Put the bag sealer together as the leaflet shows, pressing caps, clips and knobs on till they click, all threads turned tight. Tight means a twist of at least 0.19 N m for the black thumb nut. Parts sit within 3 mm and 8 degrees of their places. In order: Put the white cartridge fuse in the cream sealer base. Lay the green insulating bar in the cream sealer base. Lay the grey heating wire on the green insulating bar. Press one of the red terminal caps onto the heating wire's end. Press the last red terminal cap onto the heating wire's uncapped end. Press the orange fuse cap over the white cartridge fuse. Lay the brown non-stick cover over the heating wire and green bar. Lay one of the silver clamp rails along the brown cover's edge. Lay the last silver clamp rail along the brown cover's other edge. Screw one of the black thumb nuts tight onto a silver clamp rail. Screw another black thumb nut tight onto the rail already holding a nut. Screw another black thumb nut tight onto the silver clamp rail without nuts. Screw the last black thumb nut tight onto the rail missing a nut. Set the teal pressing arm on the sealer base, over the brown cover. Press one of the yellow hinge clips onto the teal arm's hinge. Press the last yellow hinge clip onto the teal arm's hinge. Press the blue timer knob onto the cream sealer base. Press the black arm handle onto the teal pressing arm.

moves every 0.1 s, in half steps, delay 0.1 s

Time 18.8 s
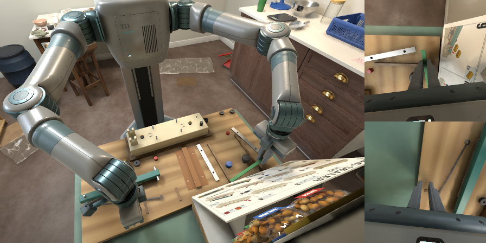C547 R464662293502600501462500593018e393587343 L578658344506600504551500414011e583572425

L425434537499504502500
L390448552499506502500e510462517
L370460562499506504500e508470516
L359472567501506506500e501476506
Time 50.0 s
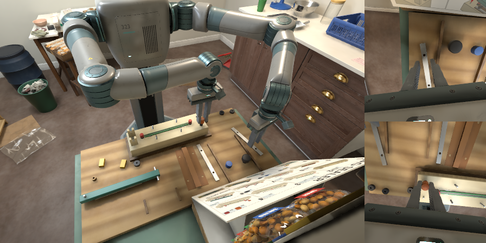C547 R520646385500600500406500465021e440577355 L575662367500600500417500444030e597575447

R497504500
R497506500
hold
hold
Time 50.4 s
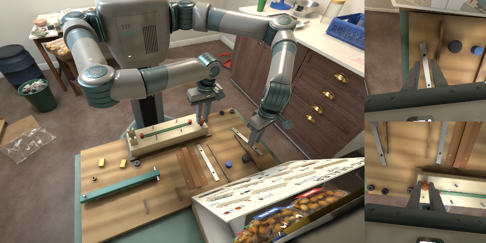C547 R520647385500600500406500465021e440578355 L575662367500600500417500444030e597574447

hold
R499508502
R499518502
R499522502
R497526500
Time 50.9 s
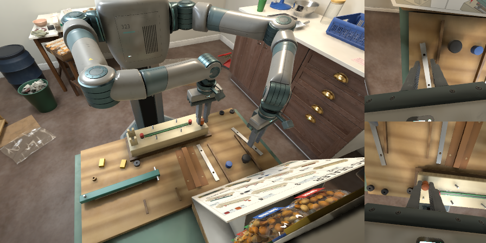C547 R520648385500600500406500465021e440578355 L575662367500600500417500444030e597574447

hold
hold
R497514500
R497504500
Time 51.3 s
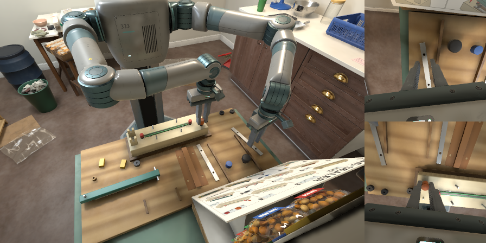C547 R520648385500600500406500465021e440578355 L575662367500600500417500444030e597575447

R497500500
R499498502
hold
hold
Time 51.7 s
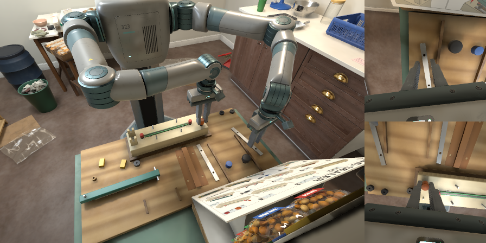C547 R520648385500600500406500465021e440578355 L575662367500600500417500444030e597575447

hold
hold
R499494502
hold
R499492502
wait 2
R499492502500500500512
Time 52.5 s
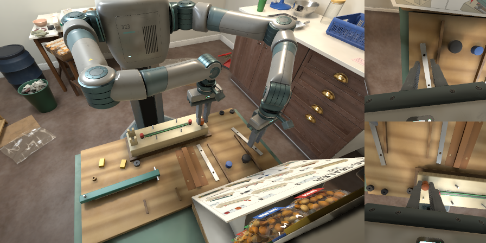C547 R520648385500600500406500465021e440578355 L575662367500600500417500444030e597574447

hold
hold
hold
R496492499500500500504
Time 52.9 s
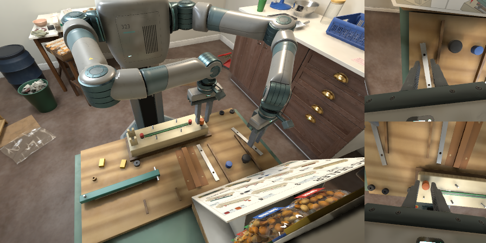C547 R520647385500600500406500465033e440577355 L575662367500600500417500444030e597574447

R496478499
R495466494
R493462483
R485470455500502500500
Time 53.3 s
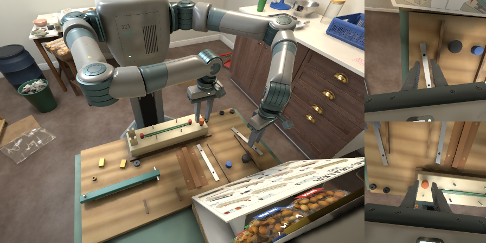C547 R519644385500600500406500465037e440576355 L575662367500600500417500444030e597574447

R475482421
R464496391500504500500
R460508373
R459524371
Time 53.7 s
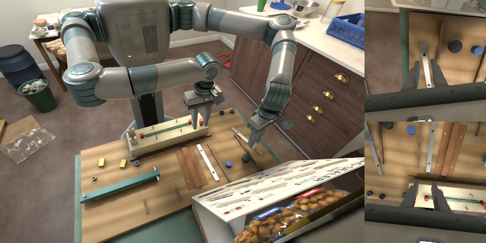C547 R515641370500600500406500467037e434574352 L575662367500600500417500444030e597574447

R462542373498502499500
R465560387
R471576406498504499500
R477578435
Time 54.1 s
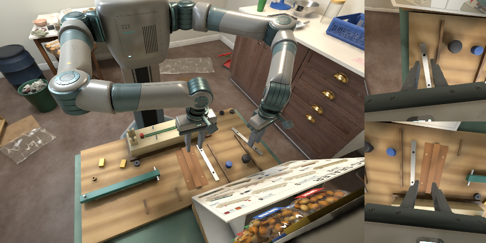C547 R509649348500600500405500468037e425578348 L575662367500600500417500444030e597574447

R488566465
R493542485
hold
R496504502
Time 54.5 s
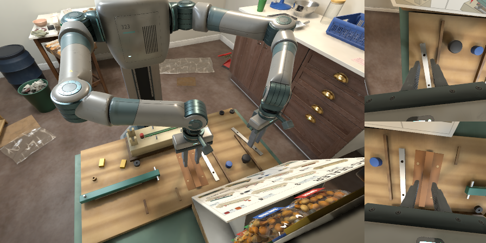C547 R507660341500600500405500469037e422585348 L575662367500600500417500444030e597574447

hold
hold
R499498502
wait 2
R499498502
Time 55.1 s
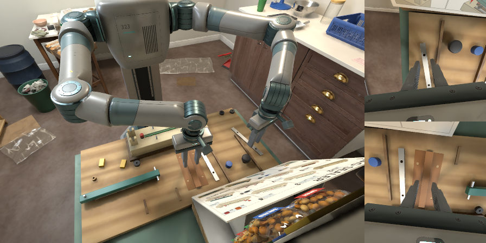C547 R507661341500600500405500469037e422585348 L575662367500600500417500444030e597574447

hold
R499498502
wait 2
R499510502
R497522500
R497528500
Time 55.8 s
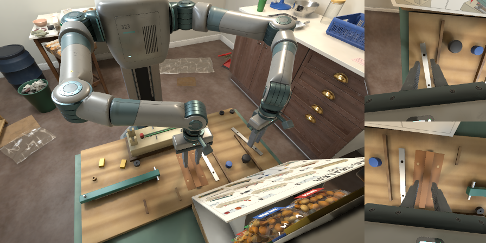C547 R508662341500600500405500469037e422585348 L575662367500600500417500444030e597574447

R497524500
hold
R496506502500500500463
hold
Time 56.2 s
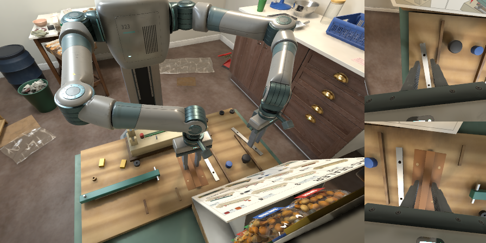C547 R507666341500600500405500469034e423588348 L575662367500600500417500444030e597574447

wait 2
R497496500
R497484500
R498466503
R495432507500504500500
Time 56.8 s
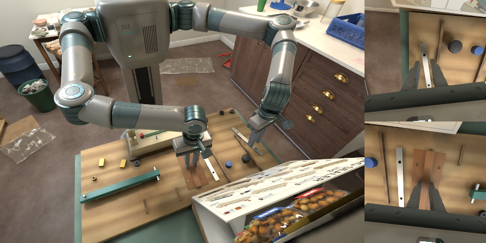C547 R507665341500600500405500469021e423588348 L575662367500600500417500444030e597575447

R491406513500512500500
R475398536500540500500
R454408561500570500500
R442430579500592500500
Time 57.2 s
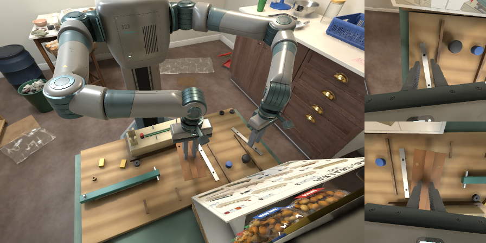C547 R505650345500600500401500484021e420580347 L575662367500600500417500444030e597574447

R438448584502600501500
R436466587502602501500
R438474588503602500500
R436482587503602500500e463486493
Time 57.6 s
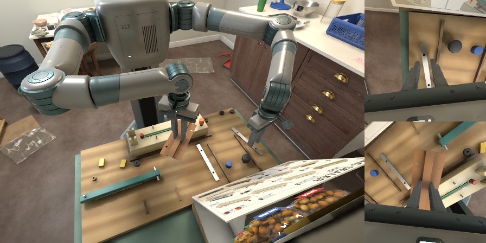C547 R494641359500600499410501543021e412574344 L575662367500600500417500444030e597574447

R436488587503600500500e469490495 Le497496493
R442494579502592501500
R457504560502570501500
R472516539502546501500
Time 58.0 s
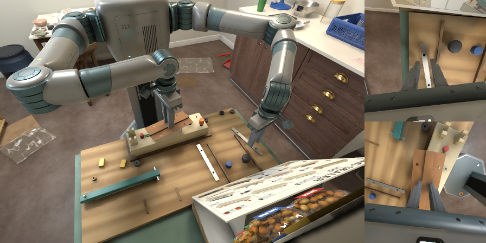C547 R484639374500600499449501586021e405572343 L575662367500600500417500444030e597574447

R486526520
R493530510
R496526502500502500500
R496520502
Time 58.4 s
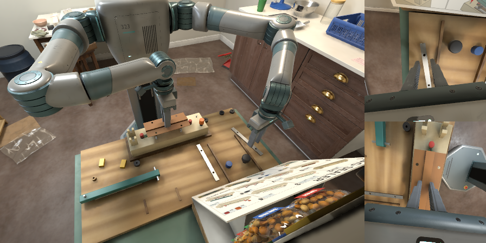C547 R482643377500600500462500593021e404574343 L575662367500600500417500444030e597574447

R497514500
R499510502
hold
hold
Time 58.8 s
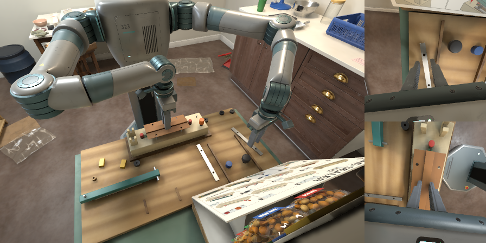C547 R482646377500600500463500593021e404577343 L575662367500600500417500444030e597574447

hold
hold
hold
R496498502
R494498501
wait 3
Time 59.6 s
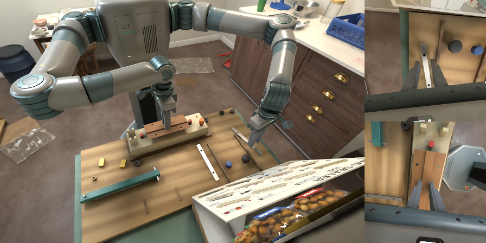C547 R481646377500600500463500593021e404577343 L575662367500600500417500444030e597574447

R497500500 L497506500
L497516500
R497504500 L496524502
R497508500 L497522500
R497514500
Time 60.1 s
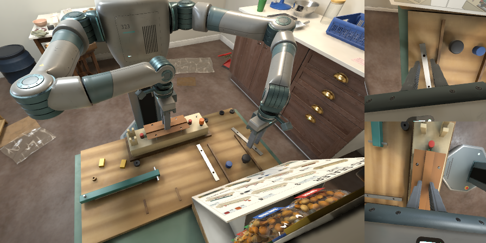C547 R481646377500600500463500593021e404577343 L575664367500600500417500444030e596575447

R499516502 L499504502500500500470
R499516502
R499514502
R497514500
